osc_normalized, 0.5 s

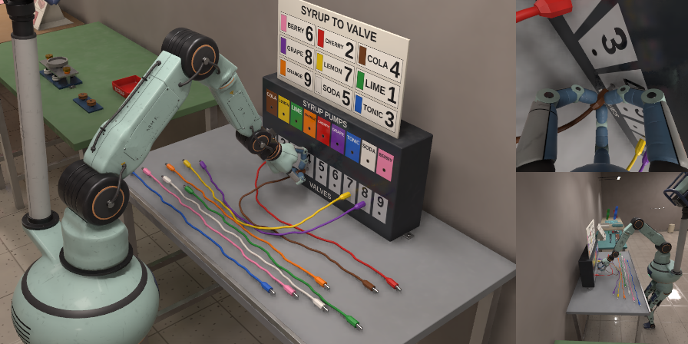R 641 58 71, 70 2 -71, 38 -85 35, 13, tips 0 -16 132, 11 6 132, -13 7 133. Base. Camera -477 -1204 1101, 52 68 -52, 79 -61 0

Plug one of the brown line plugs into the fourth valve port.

[0.026, 0.005, 0.002, 0.000, 0.000, 0.000, 1.00, 0.000, 0.000, 0.000, 0.000, 0.000, 0.000, 0.000, 0.000, 0.000, 0.000, 0.000, 0.000]
